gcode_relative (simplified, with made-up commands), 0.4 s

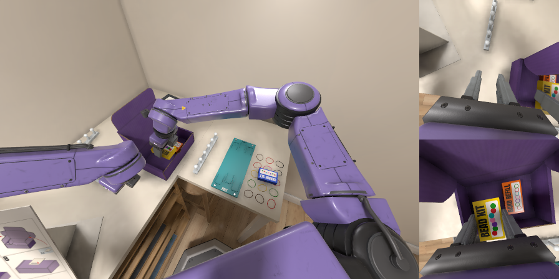R 523 39 108, 21 22 -95, 72 -69 0, 54. L 411 174 141, 34 36 -87, 73 -68 0, 35. Base. Head -18 50. Camera 123 -24 592, 61 -20 -77, -31 -95 0

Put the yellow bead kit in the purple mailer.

T1 G91 G1 X8.0 Y8.4 Z-4.9 A0.0 B0.0 C0.0 S52.0
